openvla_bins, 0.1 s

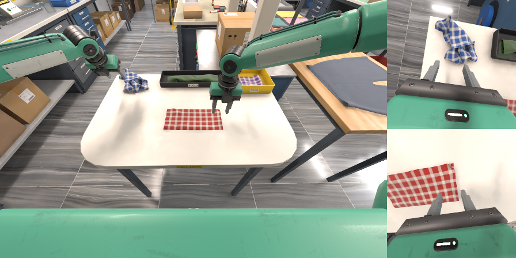R 113 -79 597, -5 62 79, 100 3 4, 47. L -358 -249 658, -1 13 99, 100 1 1, 60. Base. Head 0 52. Camera 489, 0 -61 -79

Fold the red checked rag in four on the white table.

128 129 130 128 128 128 109 127 128 128 128 128 128 139 128 128 128 128 128
